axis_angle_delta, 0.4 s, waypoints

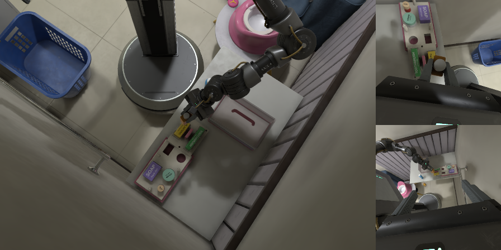R 337 -271 706, 37 60 -71, 85 -52 0, 110. L 473 155 166, 31 -49 -81, -84 -54 1, 27. Base. Camera 730 143 1445, -17 1 -99, 2 100 1

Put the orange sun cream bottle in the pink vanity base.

right position: -0.1 0.0 0.0
left position: 10.6 -7.2 2.2; rotation: 0.01 -0.03 1.00 21.0; gripper: 0.0
base: 0.0 0.0 0.0
